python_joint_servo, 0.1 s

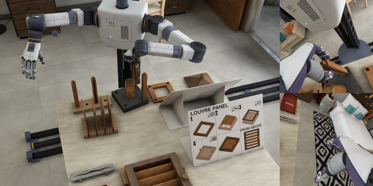R joints 106 42 -75 76 -105 86 -148, 668 -272 1132, 0 0 -100, 100 0 0, 96, tips 15 -12 123, 21 106 124, 4 106 125, -13 107 122, -28 104 102. L joints 87 53 -74 123 131 -87 -66, 323 140 972, -1 -1 -100, 76 65 -2, 35, tips 15 -22 124, 24 -72 126, 6 -72 125, -10 -40 65, -21 -39 59. Torso joints 601. Base. Camera 1735 462 2125, -71 -14 -69, -21 98 2
right.servo_j([1.848, 0.737, -1.316, 1.319, -1.833, 1.505, -2.586])
right.gripper.move(0.096)
right.move_thumb(0.015, -0.012, 0.123)
right.move_index(0.021, 0.106, 0.124)
right.move_middle(0.004, 0.106, 0.125)
right.move_ring(-0.013, 0.107, 0.122)
right.move_little(-0.028, 0.104, 0.102)
left.servo_j([1.520, 0.929, -1.296, 2.144, 2.287, -1.524, -1.155])
left.gripper.move(0.035)
left.move_thumb(0.015, -0.022, 0.124)
left.move_index(0.024, -0.072, 0.126)
left.move_middle(0.006, -0.072, 0.125)
left.move_ring(-0.010, -0.040, 0.065)
left.move_little(-0.021, -0.039, 0.059)
torso.move(0.601)
base.move(0.000, 0.000, 0.000)

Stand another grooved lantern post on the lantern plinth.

right.servo_j([1.848, 0.738, -1.316, 1.320, -1.832, 1.505, -2.586])
left.servo_j([1.568, 0.910, -1.257, 2.120, 2.345, -1.560, -1.114])
